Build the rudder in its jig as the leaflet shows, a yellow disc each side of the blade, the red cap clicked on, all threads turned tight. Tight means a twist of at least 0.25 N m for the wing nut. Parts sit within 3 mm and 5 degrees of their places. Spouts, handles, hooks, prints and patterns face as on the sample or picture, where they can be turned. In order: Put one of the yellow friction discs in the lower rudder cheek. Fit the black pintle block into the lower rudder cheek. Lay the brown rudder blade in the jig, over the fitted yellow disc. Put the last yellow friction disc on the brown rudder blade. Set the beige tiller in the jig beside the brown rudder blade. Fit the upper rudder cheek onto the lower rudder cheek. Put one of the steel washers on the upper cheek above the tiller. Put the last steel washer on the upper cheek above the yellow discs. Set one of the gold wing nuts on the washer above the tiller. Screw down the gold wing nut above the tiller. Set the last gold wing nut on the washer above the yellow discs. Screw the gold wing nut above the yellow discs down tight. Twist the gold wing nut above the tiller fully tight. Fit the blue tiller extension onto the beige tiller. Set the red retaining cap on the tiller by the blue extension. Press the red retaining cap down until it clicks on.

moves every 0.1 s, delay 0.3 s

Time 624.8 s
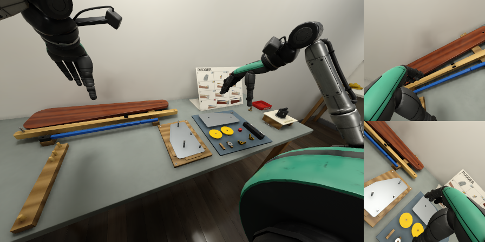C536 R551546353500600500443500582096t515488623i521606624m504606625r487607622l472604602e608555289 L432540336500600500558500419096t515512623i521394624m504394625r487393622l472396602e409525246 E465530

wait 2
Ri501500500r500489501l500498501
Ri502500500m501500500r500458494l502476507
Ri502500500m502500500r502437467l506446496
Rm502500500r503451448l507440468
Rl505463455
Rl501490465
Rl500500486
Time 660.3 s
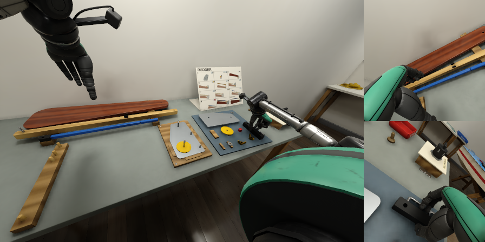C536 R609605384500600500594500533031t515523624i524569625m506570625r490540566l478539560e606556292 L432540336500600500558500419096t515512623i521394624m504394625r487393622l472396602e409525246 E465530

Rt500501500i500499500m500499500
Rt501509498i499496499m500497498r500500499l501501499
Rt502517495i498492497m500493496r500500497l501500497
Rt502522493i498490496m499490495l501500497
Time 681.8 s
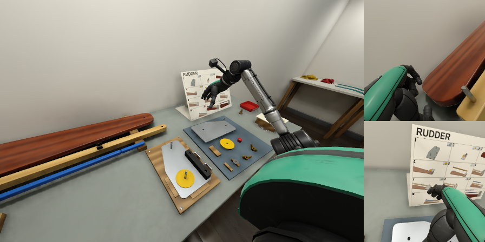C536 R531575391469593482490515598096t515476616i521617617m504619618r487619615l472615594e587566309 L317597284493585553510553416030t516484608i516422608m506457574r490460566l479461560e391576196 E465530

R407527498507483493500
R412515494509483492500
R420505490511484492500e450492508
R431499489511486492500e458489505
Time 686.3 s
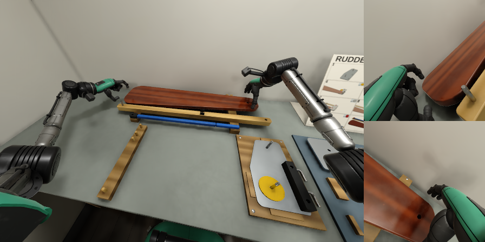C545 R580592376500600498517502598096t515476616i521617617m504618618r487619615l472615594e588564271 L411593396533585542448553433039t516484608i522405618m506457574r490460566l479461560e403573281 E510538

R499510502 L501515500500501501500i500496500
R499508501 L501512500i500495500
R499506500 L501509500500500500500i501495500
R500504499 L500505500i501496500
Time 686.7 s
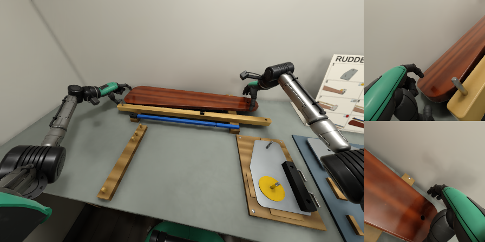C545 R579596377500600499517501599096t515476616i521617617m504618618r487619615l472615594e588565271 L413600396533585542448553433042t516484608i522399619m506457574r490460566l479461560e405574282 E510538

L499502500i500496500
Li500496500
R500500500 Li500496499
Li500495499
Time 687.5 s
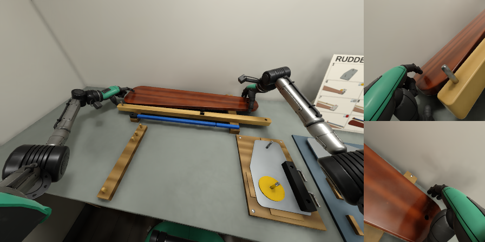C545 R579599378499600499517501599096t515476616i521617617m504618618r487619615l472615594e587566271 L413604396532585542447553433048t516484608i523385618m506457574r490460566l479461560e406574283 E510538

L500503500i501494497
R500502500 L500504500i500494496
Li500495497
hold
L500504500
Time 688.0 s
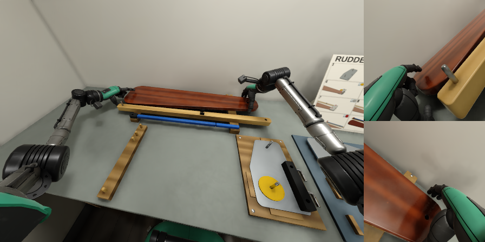C545 R579600378499600499517501599096t515476616i521617617m504618618r487619615l472615594e587567271 L413604397532585542447553433051t516484608i523379617m506457574r490460566l479461560e406574283 E510538

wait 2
L500503500
L500502500
R500501501 L501500500
R500501500 L502498501
R499502500 L504497502
R500502500 L506497503
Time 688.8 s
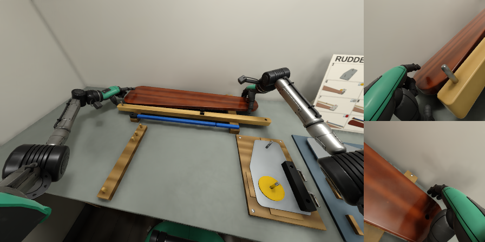C545 R579600378499600499517501599096t515476616i521617617m504618618r487619615l472615594e587567271 L413605397532585541447552433054t516484608i524373613m506457574r490460566l479461560e406574283 E510538

R500503500 L508498504
R500504499 L510499505
R500504499 L511500506
R501503500 L511501505
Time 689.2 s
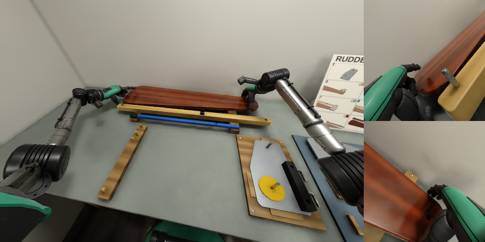C545 R579601378499600499517501599096t515476616i521617617m504618618r487619615l472615594e587567271 L414604397532585542447553433055t516484608i524373613m506457574r490460566l479461560e407574283 E510538

R501503500 L508501504
L505501503
hold
hold
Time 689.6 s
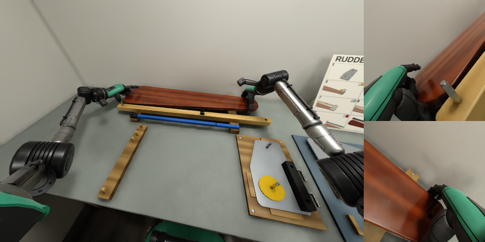C545 R579602378500600499517501599096t515476616i521617617m504618618r487619615l472615594e587567271 L418603400532585542447553433055t515485608i524373613m506457573r490460566l479461560e409574285 E510538

hold
Rt500505503i500495503m500495503r500494504l500495504
hold
Ri500496503m500495503r500494504l500495504
Ri500496503m500495503r500494503l500494504
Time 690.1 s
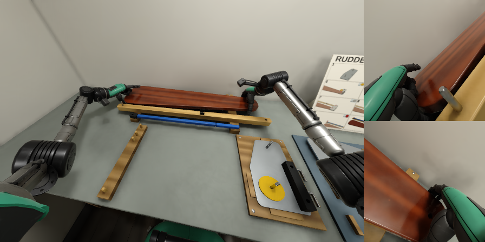C545 R579603378499600499517501599096t515476616i521617617m504618618r487619615l472615594e587568271 L420603400532585542447553433055t515485608i524373613m506457573r490460566l479461560e409574286 E510538

Ri500496503m500496503r500494503l500493505
Rt500501501i500499500m500495503r500494502
Rt500504502m500495502r500495501
Rt500501501m500494501r500495500l500496502
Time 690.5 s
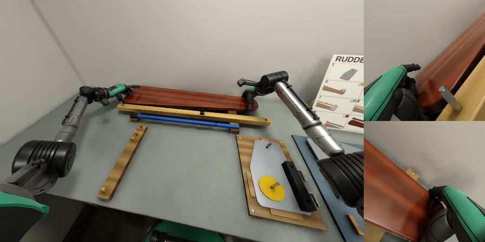C545 R579603378499600499517501599096t515481619i521613620m504612622r487611620l472607600e587568271 L420603400532585542447553433055t515485608i524373613m506457573r490460566l479461560e409574286 E510538

Rt500500499m500495501r500495500l500495502
Rt500499499m500494500r500495500l500495502
Ri500501500m500495500r500495500l500501500
R499501500m500495500r500495500
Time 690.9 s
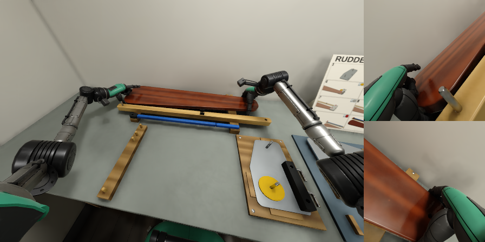C545 R579603378499600499517501599096t515482620i521612620m504606625r488604621l472599605e587568271 L420603400532585542447553433055t515485608i524373613m506456573r490460566l479461560e410574286 E510538

Rm500495500r500495500
Rm500495500r500499500
Rm500495500
Rt501510503i500493502m500498500r500502500l500503499
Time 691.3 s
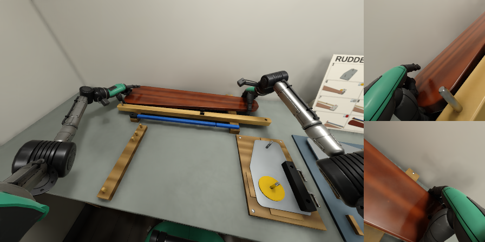C545 R579603378500600499517501599096t514481619i521613620m504598625r487597621l472596607e587568271 L420603400532585542447553433055t515485608i524373613m506456573r490460566l479461560e409573286 E510538

Rt501521505i500487504m500496500
Rt501529505i500484504m500493500
Rt500523504i500487504m500488500r500494501
Ri499485505m500485500r501489502l500501500
R500501501501501499500
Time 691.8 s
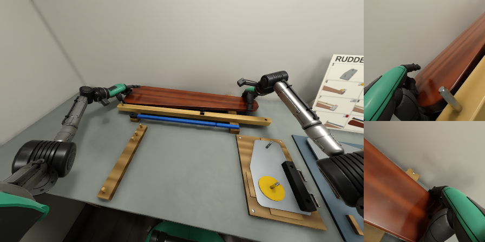C545 R579603377499600498516502599096t515487621i521608622m504598625r487599621l472598606e587568271 L420603400532585542447553433055t515485608i524373613m506456573r490460566l479461560e410574286 E510538

Rt500520502i499483505r501490502l500499500
Rt500520502l500498501 L500500500
hold
R500501501i499482505r500491502l501500500 L500499501
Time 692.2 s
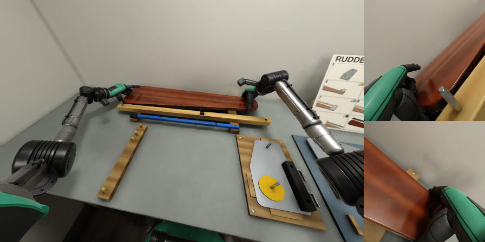C545 R579603377499600498516502599096t514489622i521612621m504601625r487601621l472599605e586567271 L420603400532585542447553433055t515485608i524373613m506456573r490460566l479461560e410574286 E510538

L500498501
Rt499519502i499482506m500483500l501498501
L500497500
hold
Rt498518502i499479506r501491502l501499501
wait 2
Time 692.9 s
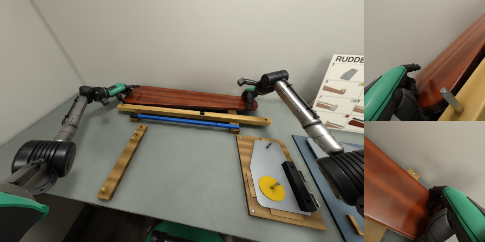C545 R579603377500600497515503599096t515489623i521614620m504602625r487603621l472600605e586567271 L420603400533585542447553433055t515485608i524373613m506457574r490460566l479461560e410573286 E510538

R500500500 L501497500
R500499500 L501496500
R501497500 L500495499
R501495500 L500493499
R501492500t497517502l501498501 L500490499
R500489500 L500489499
R500487499 L500489498
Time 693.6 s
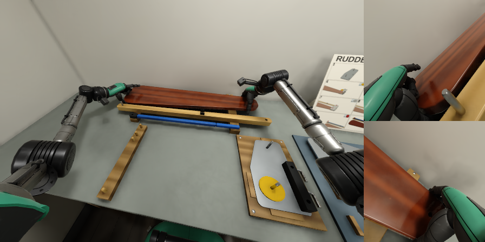C545 R579602377500600497516503599096t515488623i521612620m505602625r488603621l472599605e587567271 L420602400533585542448553433056t515486609i524373613m506457574r490460566l479461560e409573285 E510538

R500488499 L499489498
R500489499t497516502i499479506l501498501 L499491498
R500492499 L500493498
R500495499 L500495498
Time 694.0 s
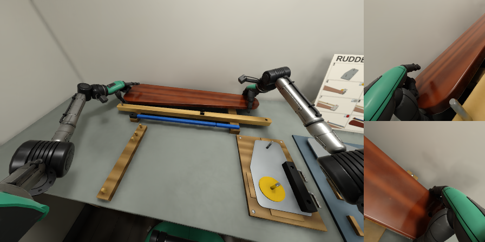C545 R579599377500600497516503599096t515488623i521612620m505602625r488603621l472599605e587566271 L420599400533585542448553433056t515486609i524373613m506457574r490460566l479461560e409573285 E510538

hold
hold
hold
hold
R500496498
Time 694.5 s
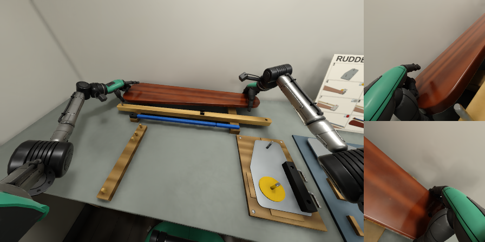C545 R579598377500600497516503599096t515488623i521612620m505602625r488603622l472599605e587565271 L420597400533585542448553434056t515486609i524373613m506457574r490460566l479461560e408573285 E510538

hold
R500496498
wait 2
R500494499 L500494500
R500490499 L500492501
R500485499t498516502i499478506l502497501 L500487501
R500482499501500500500 L500483501500501500500
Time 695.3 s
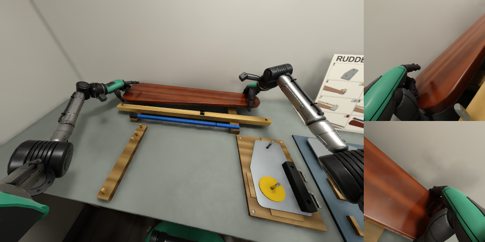C545 R579597377500600497516503599096t515488623i521612620m505602625r488603622l472599605e587566271 L420597400533585542448553434056t515486609i524373613m506457574r490460566l479461560e408573285 E510538

R500478499 L500479500
R499477499m500482500l501501500 L500479499499500501500
R497479496501500499500l500506497 L498480495499500501500
R495483493t496517502l501500500 L495483491
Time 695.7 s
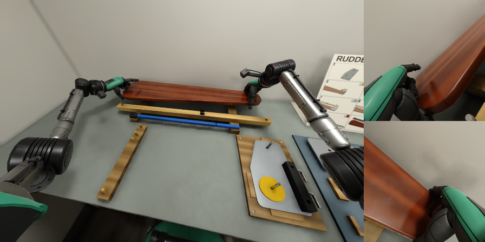C545 R579594377499600497516503599096t515488623i521612620m504602625r488602622l473598605e587564272 L420594401533585542448553434056t515486609i524373613m506457574r490460566l479461560e408571286 E510538

R490488487m500483500r501492501l501497502 L490487485
R486492481t496516501l499499501 L485491481
R482495477 L482495477e480504480
R480496475 L480496474e479504477
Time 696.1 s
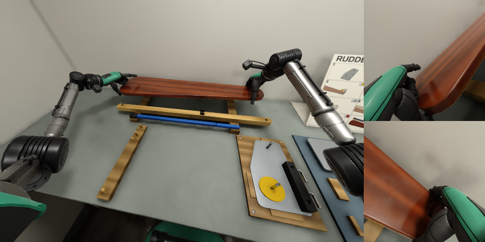C545 R578585376500600497515503599096t516488623i521611620m504602625r487602622l473601604e588562272 L419587400533585541447553434056t515486609i524373613m506457574r490460566l479461560e406569285 E510538

R479497474t496515501i500477506m500482500r501491501l500499500 L479497473
R479498474e508510488 L479497473
R479498474e507508489 L479496474
R479497474l501501499 L479496474
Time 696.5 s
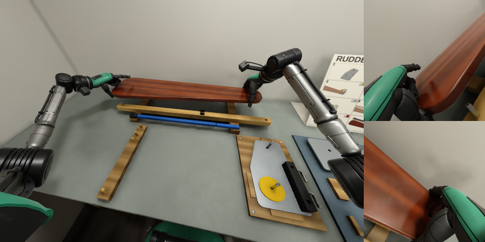C545 R572584368500600497515503599096t516491623i521611620m504601625r487602622l472600605e591567268 L413585393533585542447553434056t515486609i524373613m506457574r490460566l479461560e398572277 E510538

R479497474 L479497473
R480498474 L480498473
R481498476 L481497476
R484497479t494516501 L484496479
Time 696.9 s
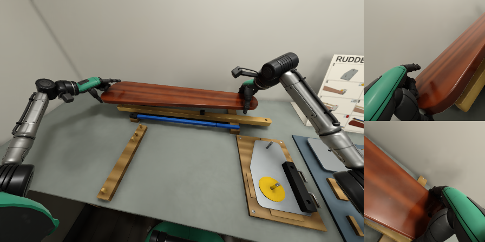C545 R563584357500600497515503599096t516490623i521611621m504601625r487601622l473599605e594571263 L404585382533585542447553434056t515486609i524373613m506457574r490460566l479461560e392574267 E510538

R488498485 L488497485
R493498490 L493497490
R496498495 L497497494
L499497497
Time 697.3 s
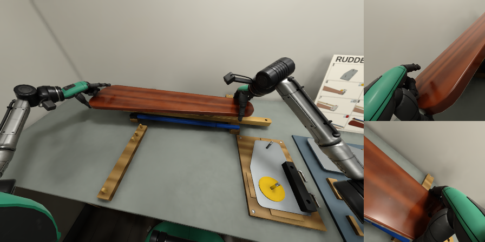C545 R554584346500600497515503599096t516489623i521611621m504601625r487601622l473599605e594574260 L395585371533585542447553434056t515486609i524373613m506457574r490460566l479461560e388575259 E510538

hold
hold
hold
B493497500
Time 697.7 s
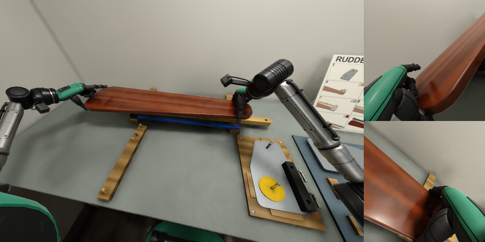C545 R552584344500600497515503599096t515489623i521611621m504601625r487601622l473599605e594575260 L392585368533585542447553434056t515486609i524373613m506457574r490460566l479461560e387575257 E510538

B482491500
B470484500
B459479500
B451476500
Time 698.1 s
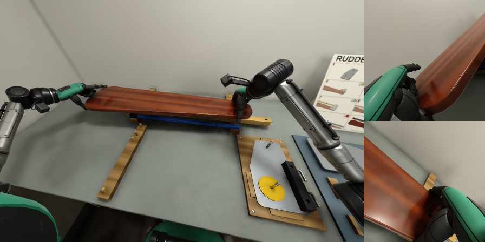C546 R552585343500600496515504599096t515489623i521611621m504601625r487602622l473599605e594575259 L393586368533585541447553434056t515486609i524373613m506457574r490460566l479461560e387575257 E510538

B448474500
B448474500
R500498500 B451476500
Rm501483501l501502499 B457479500
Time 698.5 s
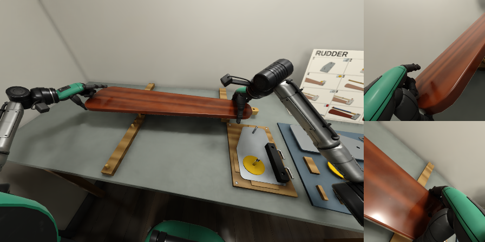C545 R552584344499600497515503599096t515489623i521611621m504601625r487602622l473599605e593575263 L392585368533585541447553434056t515486609i524373613m506457574r490460566l479461560e386575261 E510538

B466483501
Rl501501500 B477488501
Ri500479506r501492501l499499501 B489494500
hold
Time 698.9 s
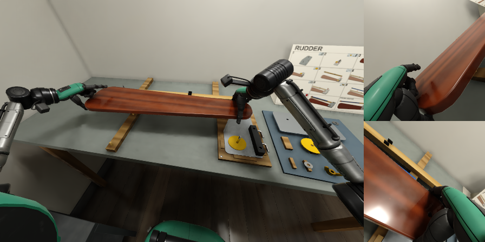C545 R552584344499600497515503599096t515489623i521611621m504601625r487602621l473599605e594575261 L392585368533585542447553434056t515486609i524373613m506457574r490460566l479461560e387575258 E510538

hold
Ri499477506r501491502
hold
hold
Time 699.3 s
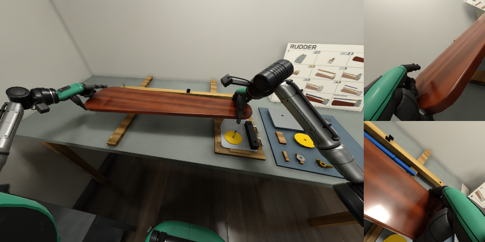C545 R552585344499600497516503599096t515489623i521611621m505601626r487602621l473599605e594575260 L392585368533585542447553434057t516486609i524373613m506457574r490460566l479461560e387575257 E510538

hold
hold
hold
R500497499502500500500
